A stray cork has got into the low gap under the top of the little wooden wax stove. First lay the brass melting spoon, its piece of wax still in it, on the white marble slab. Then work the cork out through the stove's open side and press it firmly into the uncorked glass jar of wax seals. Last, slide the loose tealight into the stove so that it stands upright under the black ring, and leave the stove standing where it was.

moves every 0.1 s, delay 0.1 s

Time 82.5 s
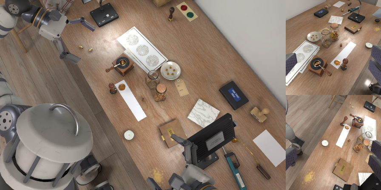C571 R514662260450566557555474579120e526657171 L454674355580552470465499406120e357682347

hold
L501499499500500499500
L503495496500502497500
L506489491499504492500
L509481486497506487500
L511472482496507481500
L512464481495508476500e497503498
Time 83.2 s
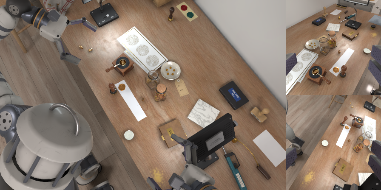C571 R514662260450566557555474579120e526657171 L457670352584542465461501408120e357682347

L511455483493506471500e495501497
L508449489490502468500e495503495
L505445500488497467500e495506495
L503447513485491468500e494506495
L501453528482485471500e496507495
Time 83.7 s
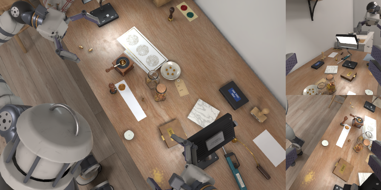C571 R514662260450566557555474579120e526657171 L462647345590493457458510410120e356684345

L500468542479479477500e494508494
L500485553477475485500e495508494
L503510559476473496500e494508494
L504531556476474506500e496509494
L507553547476478515500e496507494
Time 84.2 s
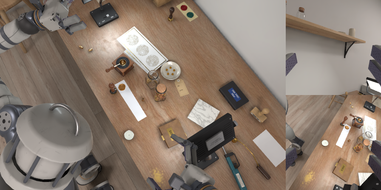C571 R514662260450566557555474579120e526657171 L463634367589455502495485401120e354686343

L507567533477483522500e495508494
L508579515479491528500e496507495
L506581496481498530500e496506495
L503578482483504530500e497505496
L500569471486509527500e499504497
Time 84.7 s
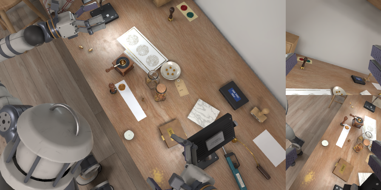C571 R514662260450566557555474579120e526657171 L466669380594500535531456416120e351691340

L498558466489512524500e498504498
L496545466491512520500e501502500
L495532471493511515500
L496521478494509510500
L497511488496505505500
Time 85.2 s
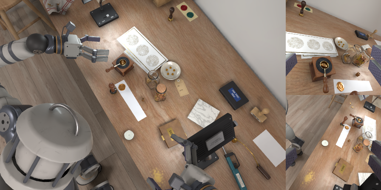C571 R514662260450566557555474579120e526656171 L465696364590541514534454418120e350693338

L499504496499502502500
hold
hold
hold
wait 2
Re503506503
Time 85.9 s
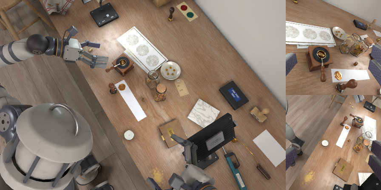C571 R514662260450566557555474579120e526656171 L464699361589545509532453418120e350692338

Re506512506
Re507515507
R500500501500500500460e507513509 L500500500500500500460
R496500507500502501460e505509508 L498504499498501504460
R491500516501504502460 L496509498495502509460
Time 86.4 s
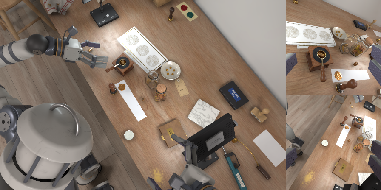C571 R514662260451566557555474579120e528662173 L464699361589545509532453418120e350692338

R484500528501506503500 L494515497493504515500
R479500537501508504460 L492519496491506519460
R477500544502511504460 L490522496490506522460
R475499547502512505460 L490521495489506522471
R475501548503512505460 L492517496491505518500
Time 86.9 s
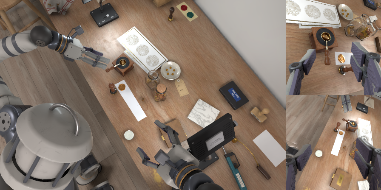C571 R506662275455563563566476571072e530660181 L460707359573568495539452422056e356687345

R476504548503512505460 L494513497494503513500
R478509549503513505468 L496507498497501507500
R481513548503513506500 L499502499499501503500
R485518548503513506500
R489523547502513505500 L500500501500500500500
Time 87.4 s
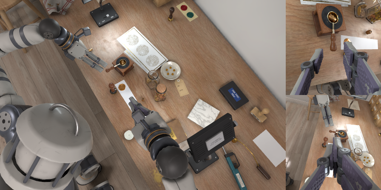C571 R494665301464557574581481555000e530654196 L458713358558580484545453424038e361683350

R492528545502513505500
R495531544503513505500 L500500500
R499533542503513505500
R500534540503512504500
R500536540502512504500
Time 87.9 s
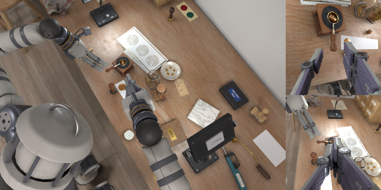C571 R490680324476551582593488535000e526650213 L458713358558580484545453424038e361683350

R500536541502512505500e492519539
R500535541502512505500
R501535541502513504500
R501533538502512504500
R500530534502511504500
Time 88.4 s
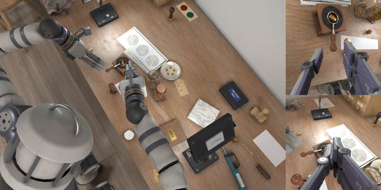C571 R490698346489548587599495515000e521661234 L458713358558580485545453424038e361683350

R501524527502509503500
R501517519502506502500
R501509510501504500500
hold
hold
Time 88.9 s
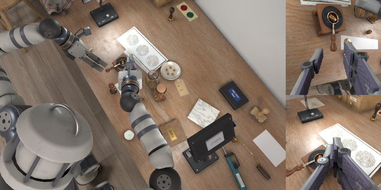C571 R489709358498545589600500502000e516674245 L458713358558580484545453424038e361683350

hold
hold
R501507504 L504506499
R501515508 L508512498
R501519511 L511515497
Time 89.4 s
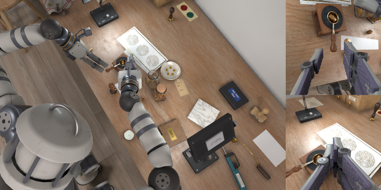C571 R490711359499545589600500502000e515675245 L459715357558580484545453424038e361683350

R501517509 L510513498
R500513506500500501500 L508510498
R500509502 L506508498
R500507500500500500500 L505507498
R500506500 L504507499
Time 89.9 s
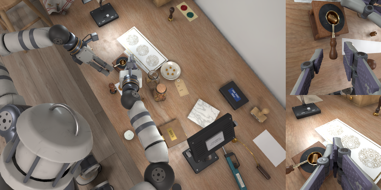C571 R490718363498545589600501502000e513680248 L463720356558580484545453424038e364682352

R500507500 L503504500
R500510500
hold
hold
hold
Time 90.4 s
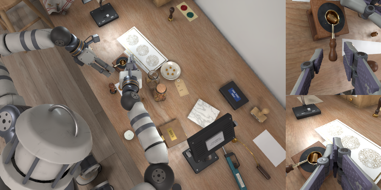C571 R490718362498544590600500502000e513682248 L464722356558580484545453424038e365682352

hold
hold
L501500502
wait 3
L501500501500500500462
hold
hold
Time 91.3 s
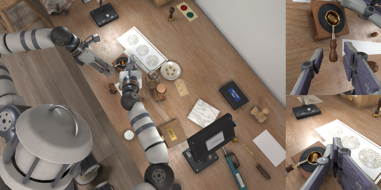C571 R490718362498544590600500502000e513682248 L464722356558580485545453424038e365682352

L500501501
hold
hold
L500502501501500498500
L500503501503501495500
